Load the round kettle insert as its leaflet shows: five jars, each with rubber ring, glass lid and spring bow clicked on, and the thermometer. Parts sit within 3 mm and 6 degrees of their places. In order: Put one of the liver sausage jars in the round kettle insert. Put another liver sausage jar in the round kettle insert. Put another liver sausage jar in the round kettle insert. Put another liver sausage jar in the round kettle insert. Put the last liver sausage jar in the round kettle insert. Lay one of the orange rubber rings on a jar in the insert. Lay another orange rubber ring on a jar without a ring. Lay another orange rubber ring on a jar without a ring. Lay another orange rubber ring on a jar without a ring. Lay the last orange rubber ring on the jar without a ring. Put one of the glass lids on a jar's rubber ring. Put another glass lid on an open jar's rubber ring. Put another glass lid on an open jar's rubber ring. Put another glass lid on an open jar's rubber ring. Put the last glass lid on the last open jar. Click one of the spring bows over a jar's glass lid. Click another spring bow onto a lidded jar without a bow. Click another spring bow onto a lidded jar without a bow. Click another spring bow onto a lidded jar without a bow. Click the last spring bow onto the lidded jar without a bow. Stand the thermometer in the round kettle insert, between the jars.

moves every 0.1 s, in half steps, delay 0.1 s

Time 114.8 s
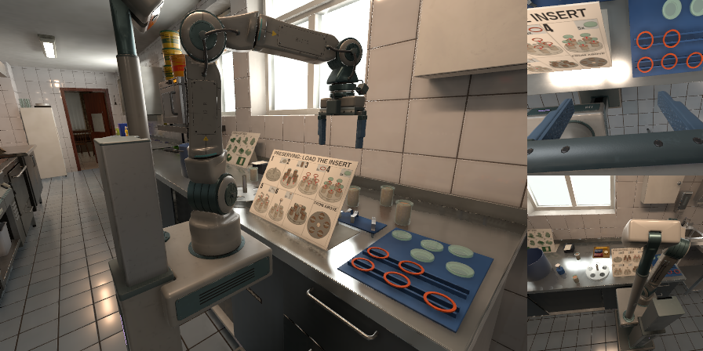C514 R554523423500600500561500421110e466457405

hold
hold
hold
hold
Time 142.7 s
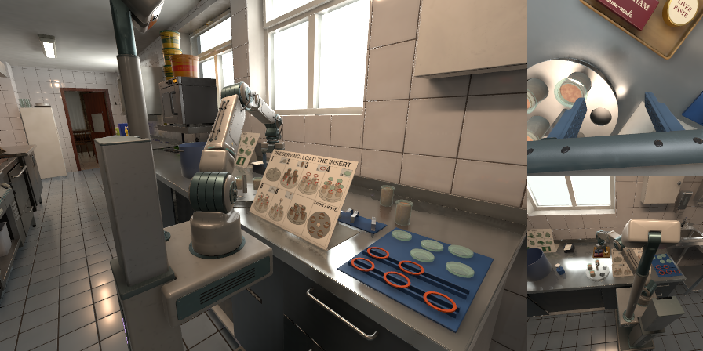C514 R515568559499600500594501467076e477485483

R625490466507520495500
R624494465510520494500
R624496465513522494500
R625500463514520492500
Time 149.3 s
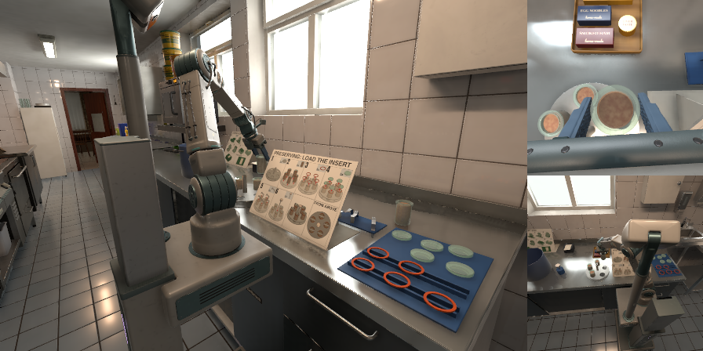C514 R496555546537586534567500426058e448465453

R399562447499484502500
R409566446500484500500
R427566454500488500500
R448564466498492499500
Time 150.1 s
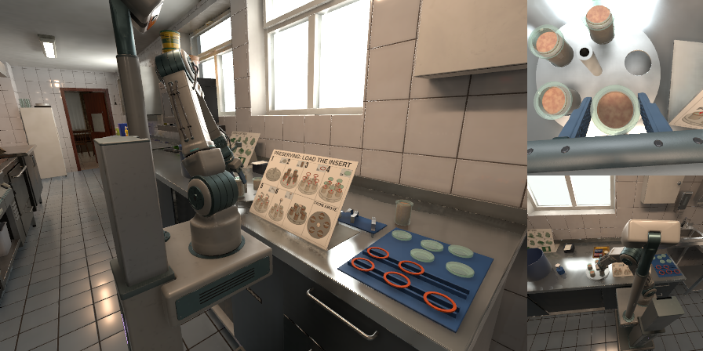C514 R471578532532587538577500436058e436466447

hold
hold
hold
R500504500
R499510502497498501500
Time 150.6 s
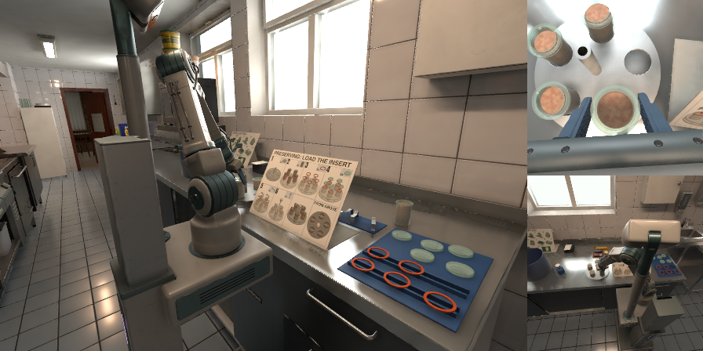C514 R471578532531587538577500436058e436466448

R499516502
R500520500
R499526497
R501530498
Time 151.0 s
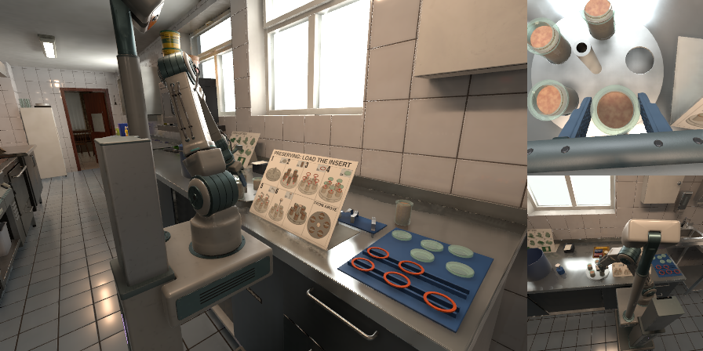C514 R471582532531587537578500437058e435467451

R500526500
R500518500
hold
hold
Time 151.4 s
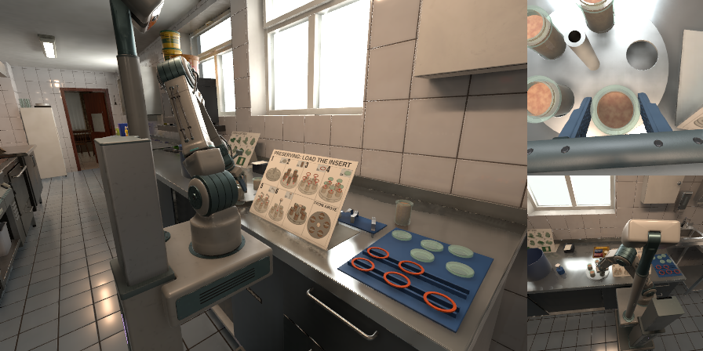C514 R470587532531587538577500437058e433470455

hold
R500500500500500500514
hold
hold
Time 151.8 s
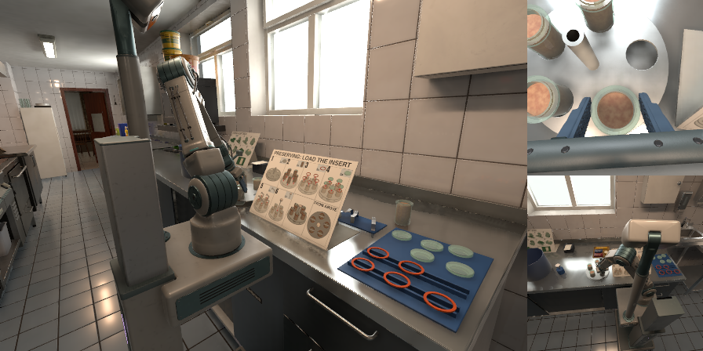C514 R471587532531587538578500437072e433470455

hold
R500498500
R500486500
R500470500
R504444505499500502500
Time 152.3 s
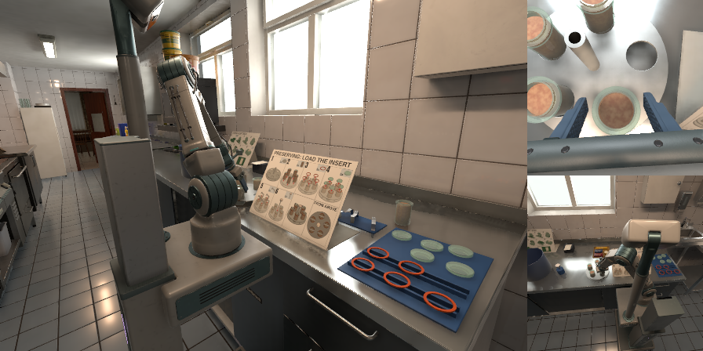C514 R470586532531587538578500437072e433469454

R513428514495498504500e548472465
R532432532487492511500e560482493
R548446548479486516504e559498527
R567460561474484517500e555512557
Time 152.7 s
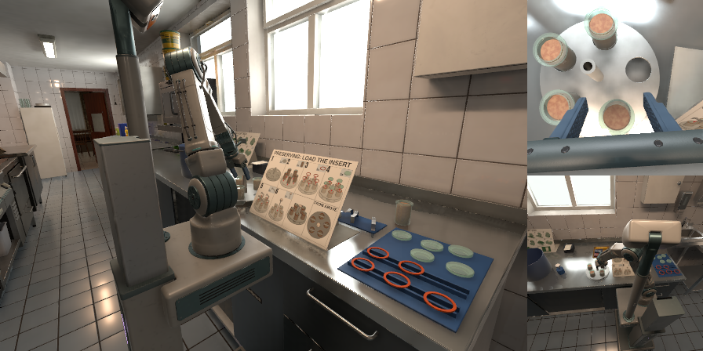C514 R475572537525591533580500440072e442465449

R582466563471482518500e556528580
R598472554470484520500e561536588
R610476542471486518500e566544586
R618480519475492516500e568542571
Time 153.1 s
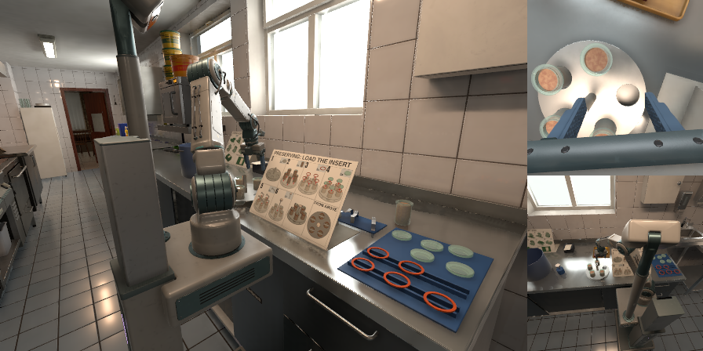C514 R493566548510598516586500449076e454469463

R622482496481498512500e567536552
R622488475486504508500
R621494458491510504500
R618498447496514502500
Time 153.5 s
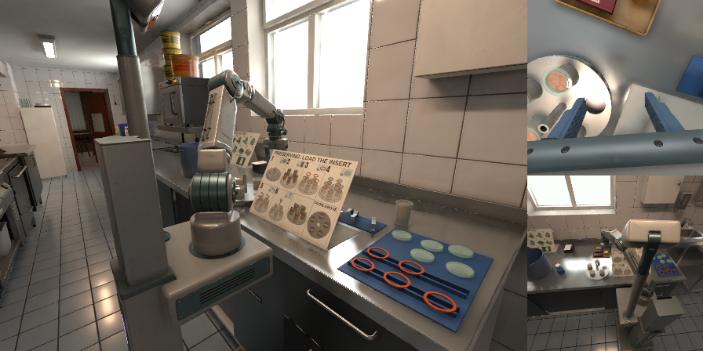C514 R518563547502600503586500450076e468477475

R614500438499518502500
R609502433500518500500
R608504432500520500500
R607504430501520498500e542506494
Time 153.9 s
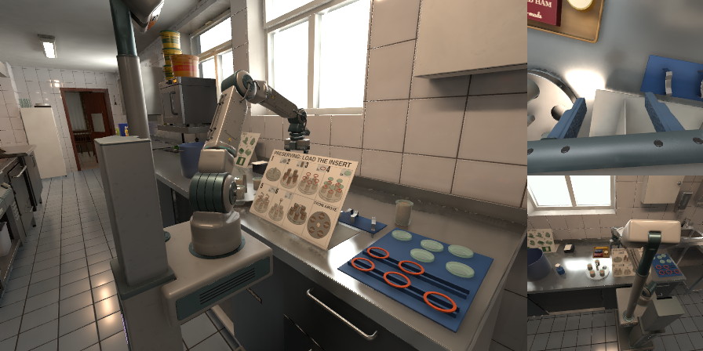C514 R541563534501600502580500439076e479478474

R608504428501520498500
R606506427501520498500
R608506428501520498500
R608506428501520498500
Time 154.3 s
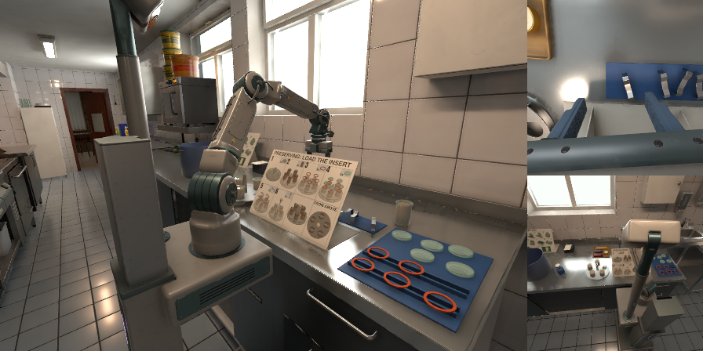C514 R563564518501600502570501428076e489480473

R605506429502520497500
R605508429502520497500
R606508427502520497500
R606510427501522498500e567538492
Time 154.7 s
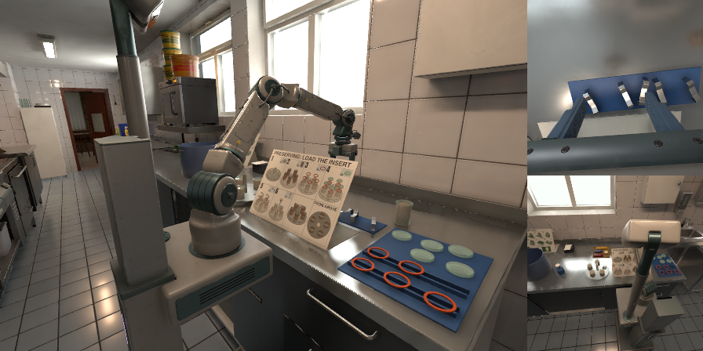C514 R585565503503600503559500419076e502484470

R604512426501522498500
R604514426500520496500
R605514424502520497500
R604516426502520497500
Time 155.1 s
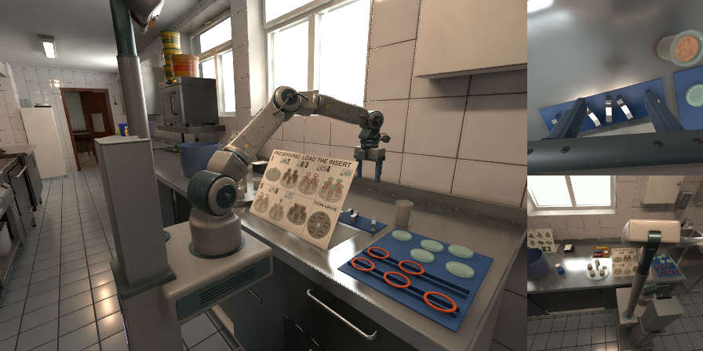C514 R607568488505600503546500411076e517492468

R603520428502520497500
R591530437500518496500
R573538449500516496500
R546540468501510498500
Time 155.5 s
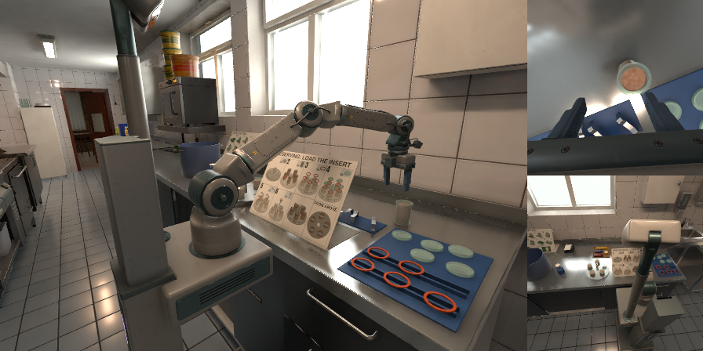C514 R627573473508600502533500406076e534505460

R522532485
R507520495
R500510500
hold
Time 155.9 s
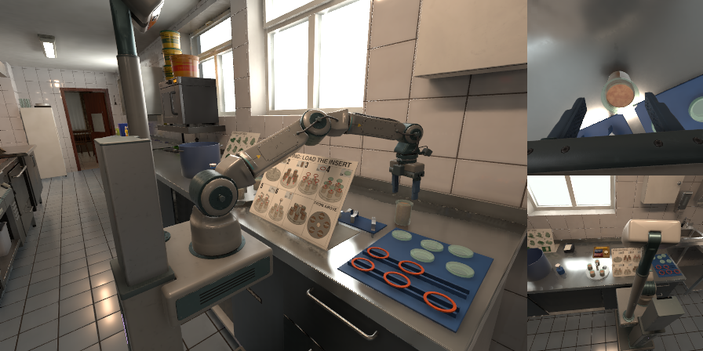C514 R631579470508600503531500405076e539512457

hold
R500500500
R500508496
R502520492
R503536490
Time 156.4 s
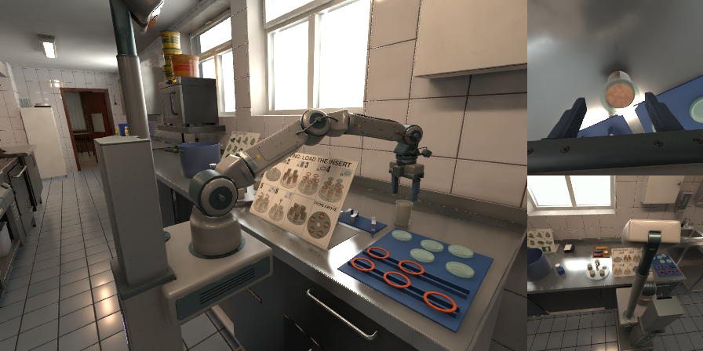C514 R631580470508600503531500405076e539512457

R502546492
R500540496e500514512
R498526499500500500474e499510511
R499514502
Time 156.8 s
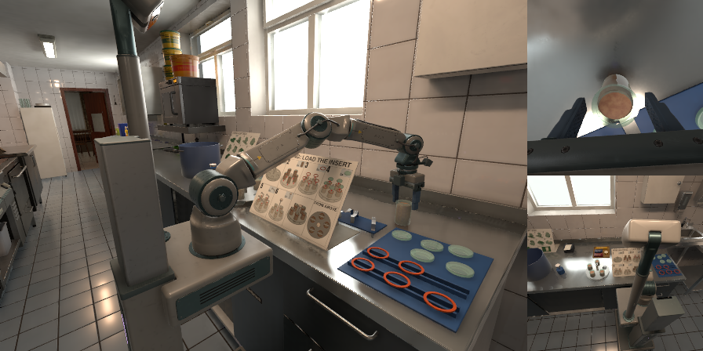C514 R632588468508600503531500405076e540514458

hold
R501502498
R501500498
R501488498
R497470501500502500490
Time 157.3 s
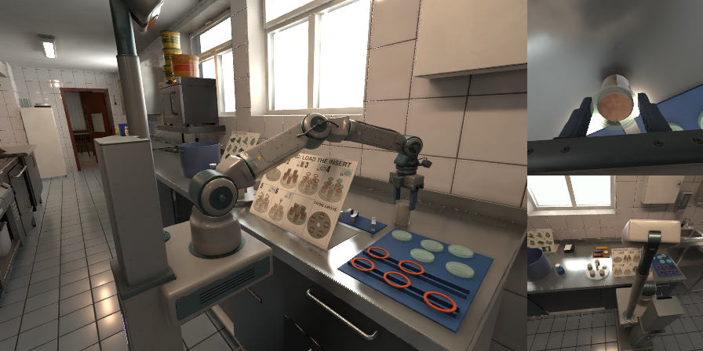C514 R631589468508600503531500405058e540515458

R479446516
R453430533500504500500
R427434555498506499500
R410450569498510499500
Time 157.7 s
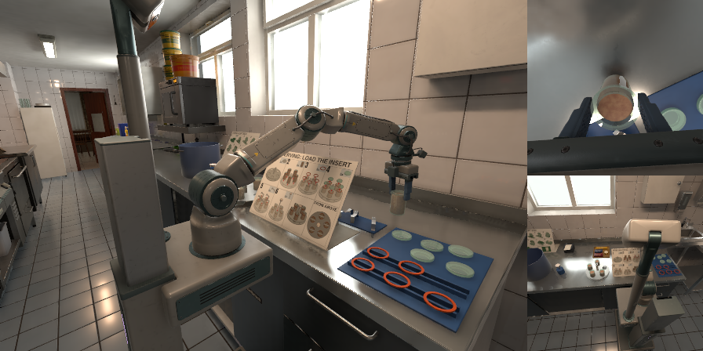C514 R626578473508600503528500404058e536508460

R401462577500510500500
R398466578500510500500e411446544
R399468576500510500500e413454540
R398472578499512502500
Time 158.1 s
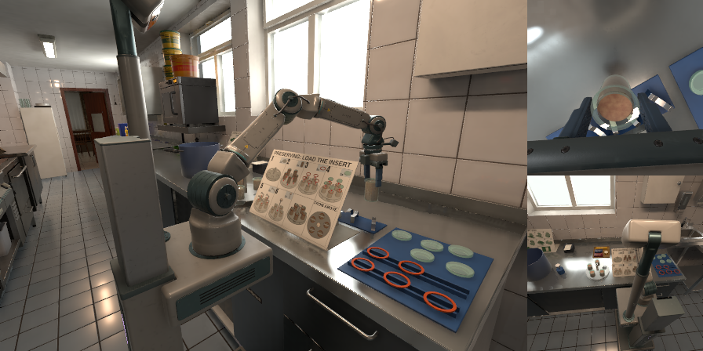C514 R605571489509600502521500402058e518494469

R399472576499512502500
R396474577500510500500
R396474577500510500500
R396474577500512500500
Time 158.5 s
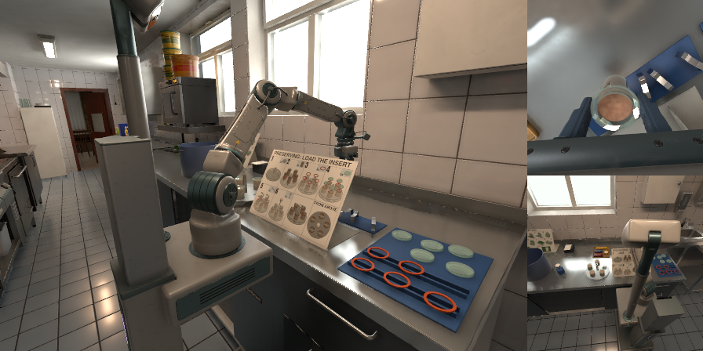C514 R584565505509600501513500401058e500486475

R399474576499512502500e427486518
R399476576499510502500e430490518
R397476575500510500500e432492514
R397474575500512500500
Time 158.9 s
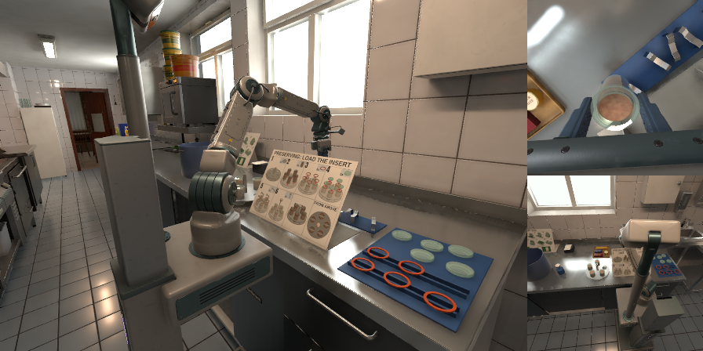C514 R563561521509600500505499400058e485483478

R396474574502512501500
R397476572500512500500
R394480569500512500500
R389482566500512500500
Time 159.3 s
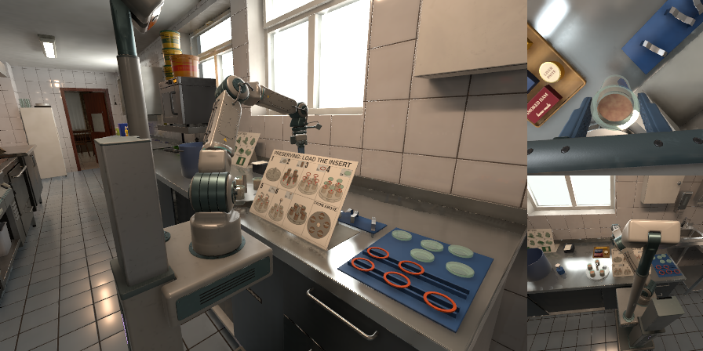C514 R542556537509600499496500400058e472481480

R385490556500512500500e436504507
R380500545500512500500
R379518526500510500500
R383536503500508500500
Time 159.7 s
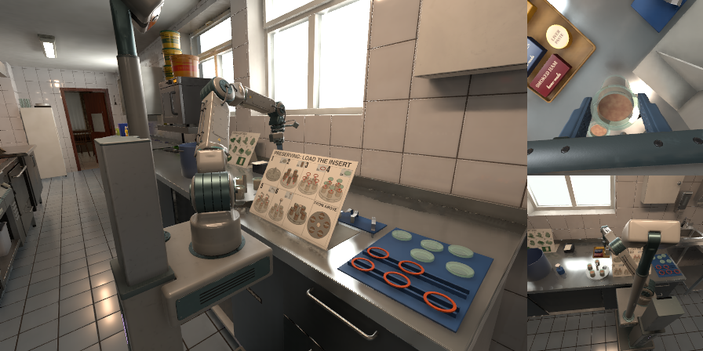C514 R518555548509600499488500401058e459482481

R397556476
R411570458
R435574456499498502500e459490479
R457568466499496502500e472500493
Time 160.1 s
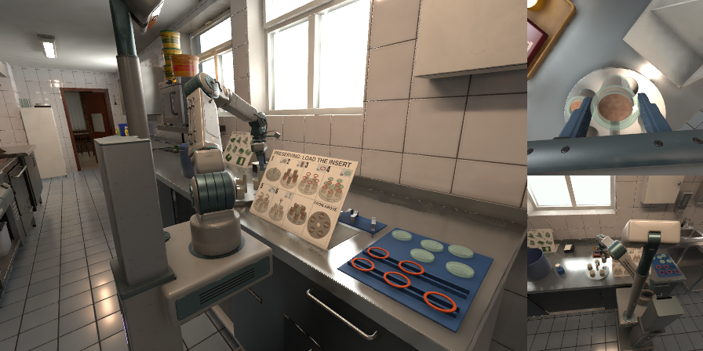C514 R497568543509600499485500401058e447479476

R479552481
R490534490
R498516496
hold
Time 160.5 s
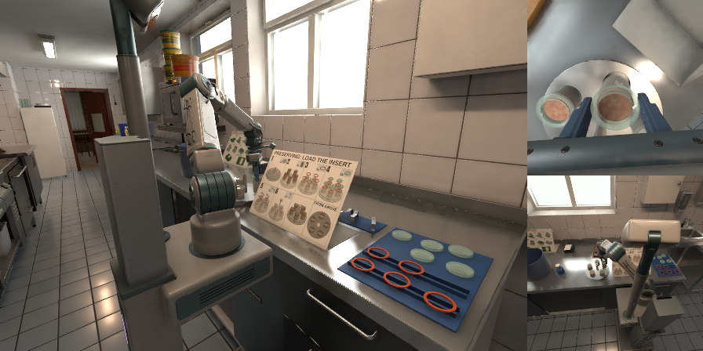C514 R493578540509600499487500401058e443479475

hold
hold
R502504497502500501500
R505512496502500504500
R502516497
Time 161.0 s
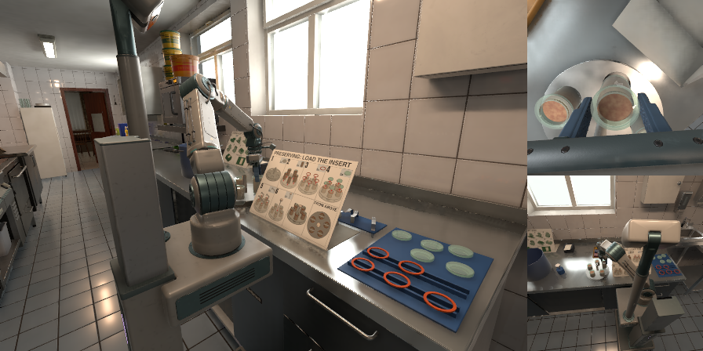C514 R493578540509600499487500401058e443480475

R501518498
R500526500
R500532500
R500528500
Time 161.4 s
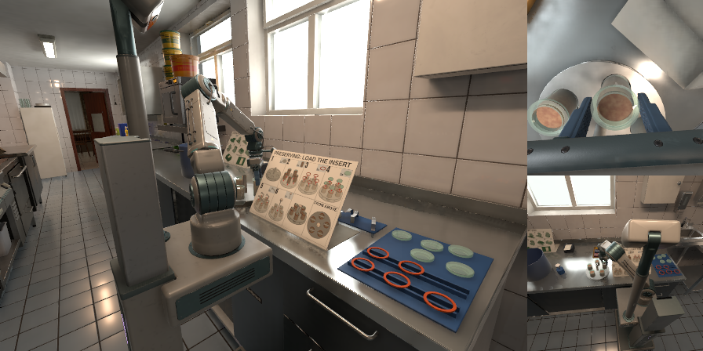C514 R493583539507600500487501401058e444481477

R498518499
R501508498
hold
hold
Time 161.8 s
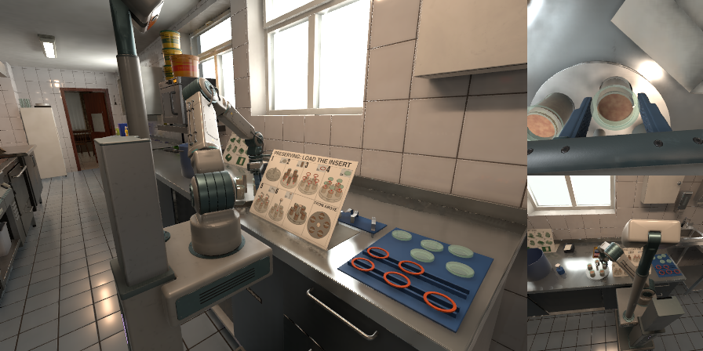C514 R493588539507600500487501401058e444482479

hold
R500502500500500500514
hold
hold
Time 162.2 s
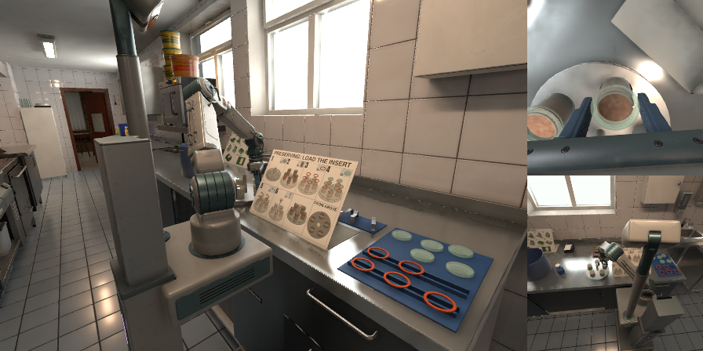C514 R493588539507600500487501401071e444482479

hold
R500490500
R500476500
R497456494
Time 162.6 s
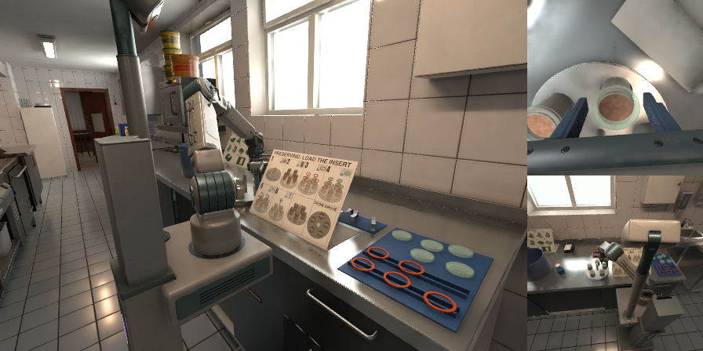C514 R493587539507600500487501401072e444482479

R491436483501496503500
R478434458501490510500
R466450423501482519500e520440417
R465474392500476528460
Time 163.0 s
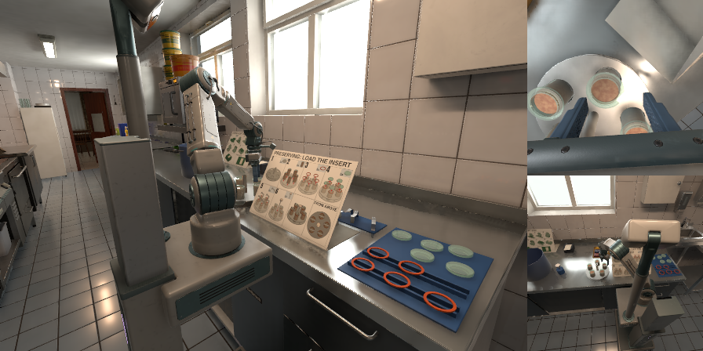C514 R490575533503600501491501400072e445475470

R474494377498472536460
R494508372496472539460
R513516372495476541476
R528518373494480538500
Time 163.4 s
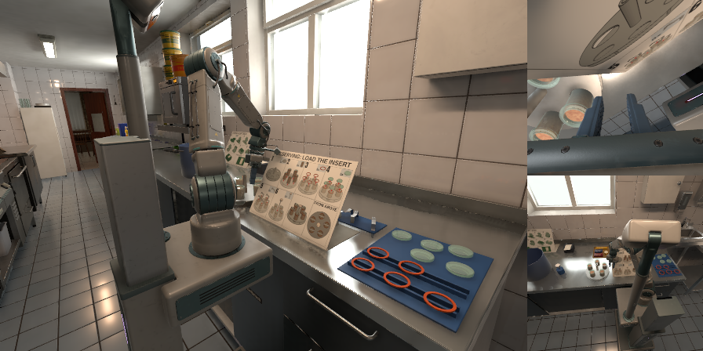C514 R486574508478598498510501401016e455464454

R543518377495484534500e545500502
R552518380494490527500
R559518384494494519500
R565516385495498513500
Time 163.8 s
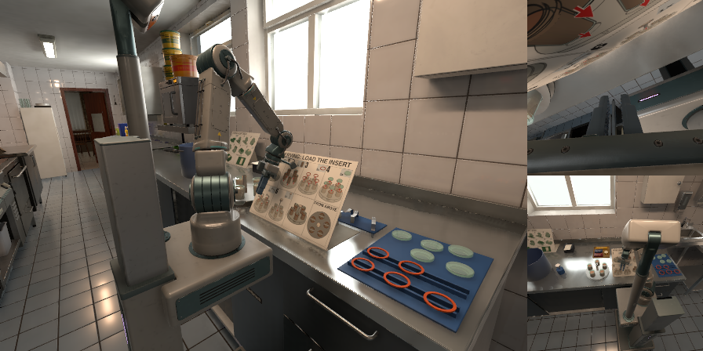C514 R495578483458591493520501402015e465463451

R571514388498500508500
R576510391498502503500e545508510
R579510393499504497500e545510510
R586510397499506493500e547510506
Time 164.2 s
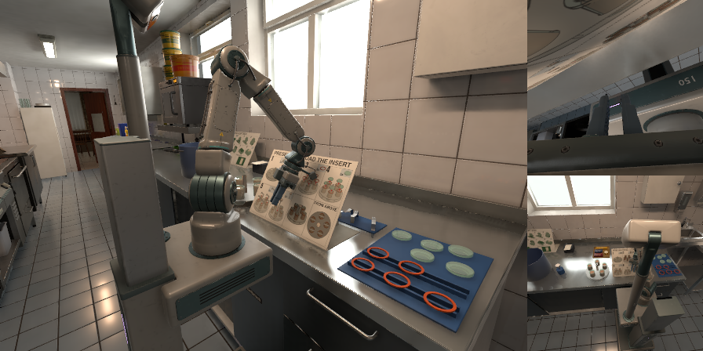C514 R509580460454588492519501402015e475464452

R591508397500508488500e550512501
R594506399499508486500e552512497
R595506402501508482500e556512495
R597508403502508480500e559514494
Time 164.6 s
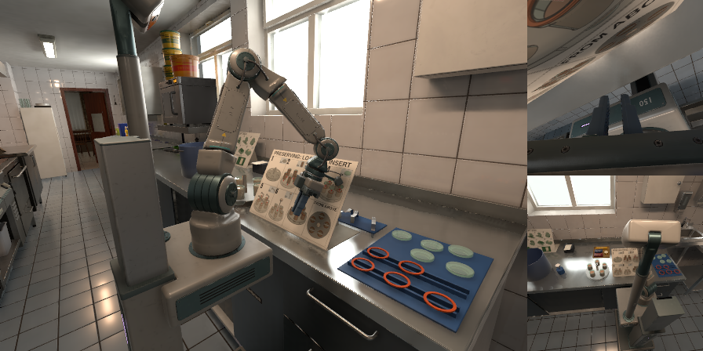C514 R527582439460592495514501401015e485467453

R599508402501510478500
R601508403501512478500
R600510405499512477500
R602512406499512477500
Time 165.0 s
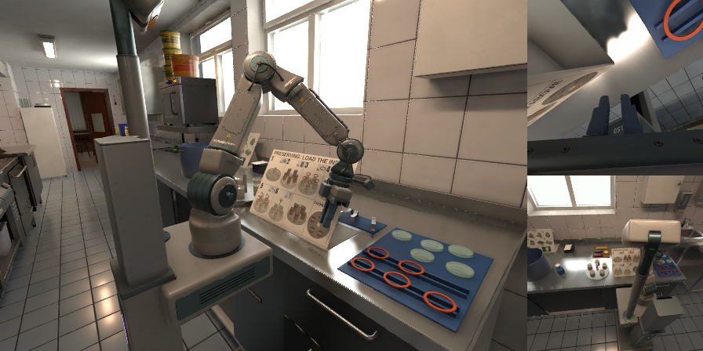C514 R546583420474596499507501400015e498470450

R604512407499512477500e571530476
R604514407499512477500e573534473
R603520409499512477500e573538465
R594528420498512478500e570538462
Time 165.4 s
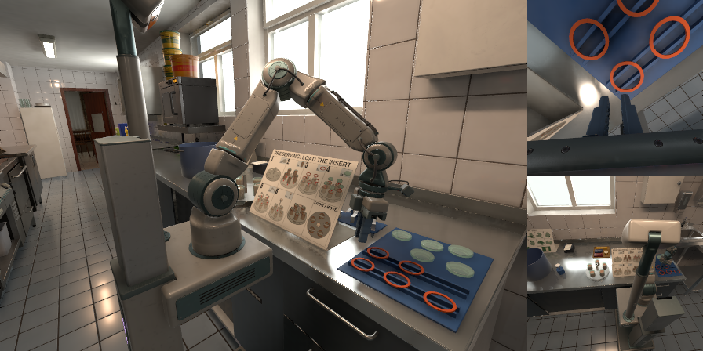C514 R567586401489599501499501400015e513476444

R577538433498510483500e563540467
R553542456498506487500
R529538477
R512524491
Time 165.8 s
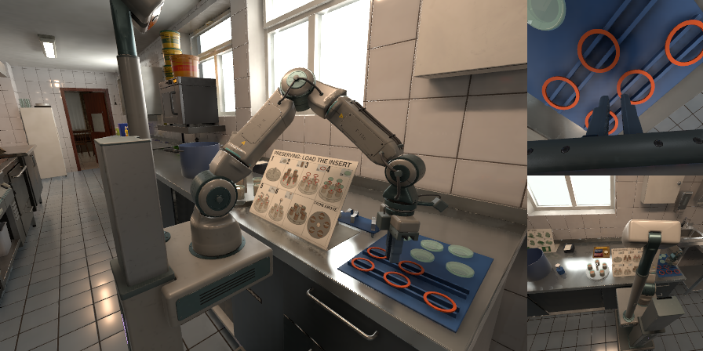C514 R580593389499600500493500400015e525483438

R504512498499502497500
hold
hold
R497512498
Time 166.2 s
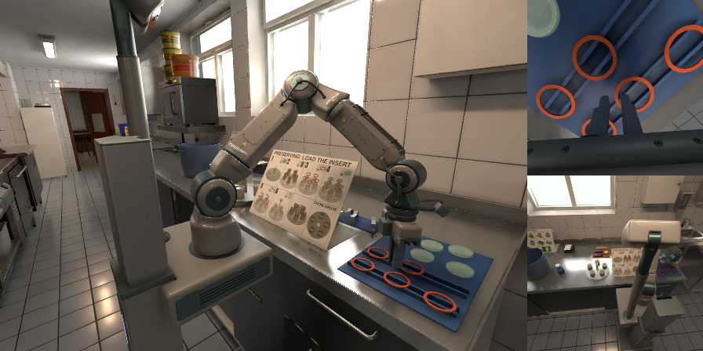C514 R581595388500600500492500400015e528485437

R492522498
R493528496
R497524498
R500518500
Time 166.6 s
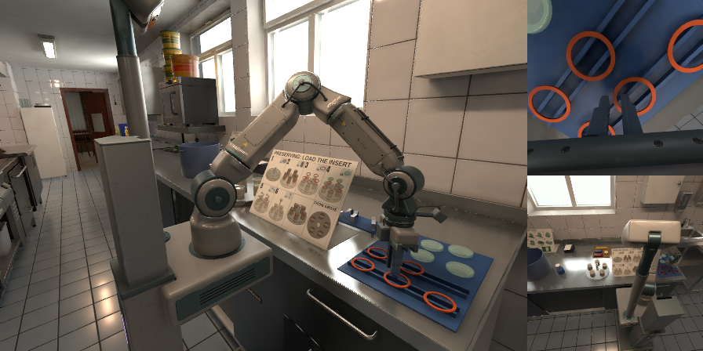C514 R580600388500600500492500400015e529486436

R500510500500498500495
R500504500
R500502500500500500497
hold
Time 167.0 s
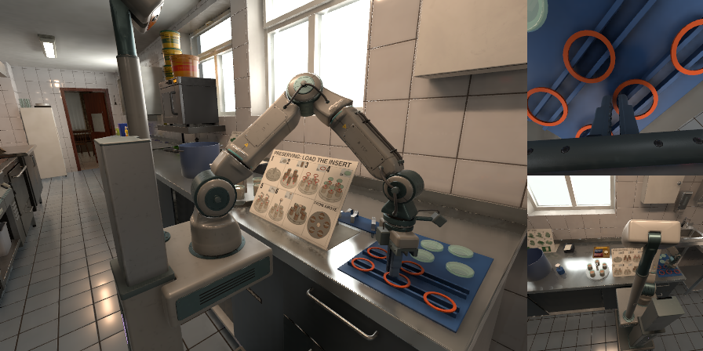C514 R580601388500600500493500400006e530487436

R499498502
R501486503
R504468509500498500497
R514446531500496500500
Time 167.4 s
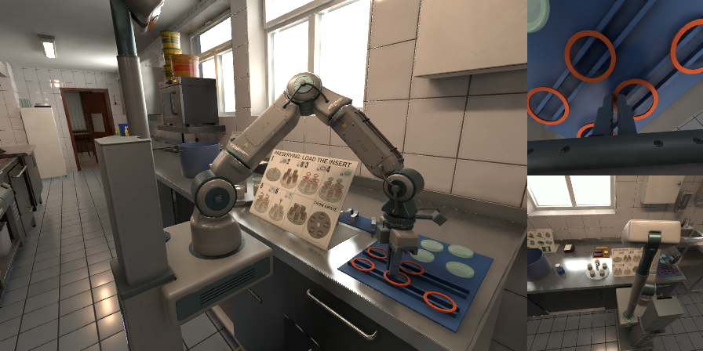C514 R580600388500600500492500400005e529487436

R526430559502492501500
R537426585502486501505e466480540
R539432601502484501500e468486544
R540440612503482499500e469490542
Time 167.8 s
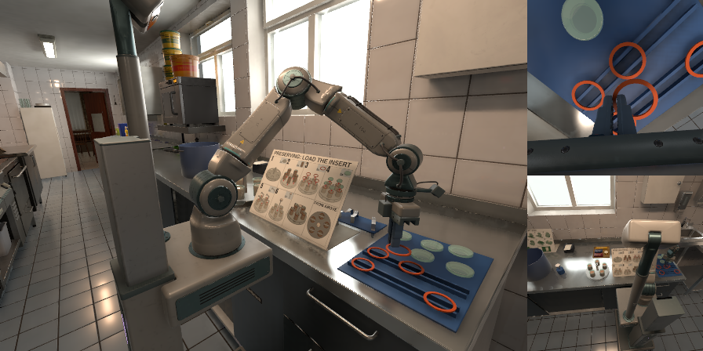C514 R586586401500600501500501400005e523482441

R535444617503480499500e470494536
R527446619503476499500e471494534
R520448622502474501500
R509452625502472501500
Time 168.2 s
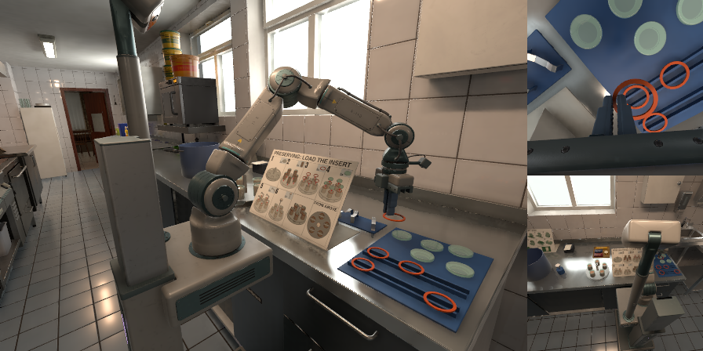C514 R593574426500600502515502401005e516481450

R499456626502472501500
R485460627504470500500
R472466627503468502500
R457474623502468501500e456490528
